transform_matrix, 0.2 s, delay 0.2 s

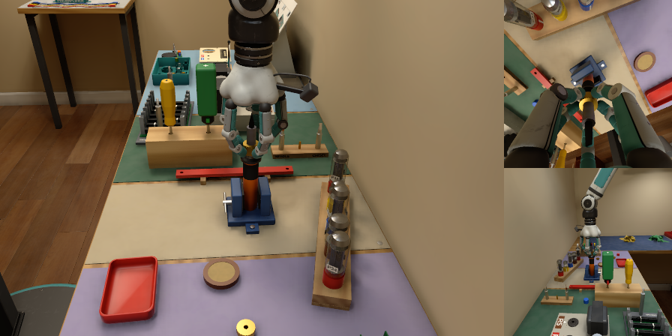R 591 -163 155, 0 0 -100, -100 9 0, 26, tips 0 -21 147, 21 -7 147, 13 17 148, -12 17 148, -20 -7 147. Base. Camera 450 -775 506, 19 82 -54, 98 -22 2
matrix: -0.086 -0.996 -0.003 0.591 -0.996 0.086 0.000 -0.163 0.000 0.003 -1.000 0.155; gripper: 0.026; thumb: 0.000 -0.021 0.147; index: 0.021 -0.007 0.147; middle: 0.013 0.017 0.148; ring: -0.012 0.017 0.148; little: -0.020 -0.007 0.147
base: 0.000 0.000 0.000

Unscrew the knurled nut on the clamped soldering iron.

matrix: -0.077 -0.997 -0.005 0.591 -0.997 0.077 0.000 -0.164 0.000 0.005 -1.000 0.153; gripper: 0.008; thumb: 0.000 -0.006 0.139; index: 0.001 -0.001 0.135; middle: 0.000 -0.001 0.134; ring: 0.000 -0.001 0.135; little: -0.003 -0.001 0.136
